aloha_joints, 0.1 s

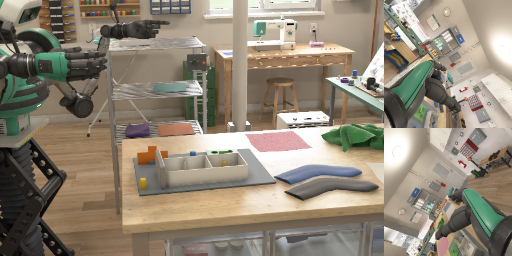R joints 3 35 49 140 -112 66 -87, 392 -337 492, 67 74 6, 74 -67 -5, 96, tips 15 -12 123, 21 106 124, 4 106 125, -13 107 122, -28 104 102. L joints 17 25 39 131 60 -67 81, 445 368 483, 67 -73 12, -74 -67 1, 72, tips 15 12 123, 16 -105 124, 6 -43 74, -10 -40 66, -22 -39 60. Torso joints 371. Base. Camera 795 -1615 713, -10 94 -31, 99 10 -2
[0.301, 0.437, 0.688, 2.287, 1.052, -1.173, 1.407, 0.75, 0.015, 0.012, 0.123, 0.016, -0.105, 0.124, 0.006, -0.043, 0.074, -0.010, -0.040, 0.066, -0.022, -0.039, 0.060, 0.057, 0.619, 0.860, 2.449, -1.947, 1.151, -1.512, 1.00, 0.015, -0.012, 0.123, 0.021, 0.106, 0.124, 0.004, 0.106, 0.125, -0.013, 0.107, 0.122, -0.028, 0.104, 0.102, 0.371, 0.000, 0.000, 0.000]

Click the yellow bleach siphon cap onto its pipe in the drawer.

[0.302, 0.438, 0.687, 2.290, 1.049, -1.174, 1.411, 0.75, 0.015, 0.012, 0.123, 0.016, -0.106, 0.124, 0.006, -0.043, 0.074, -0.010, -0.040, 0.066, -0.021, -0.040, 0.059, 0.057, 0.619, 0.862, 2.447, -1.942, 1.152, -1.515, 1.00, 0.015, -0.012, 0.123, 0.021, 0.106, 0.124, 0.004, 0.106, 0.125, -0.013, 0.107, 0.122, -0.028, 0.104, 0.102, 0.371, 0.012, -0.046, 0.000]
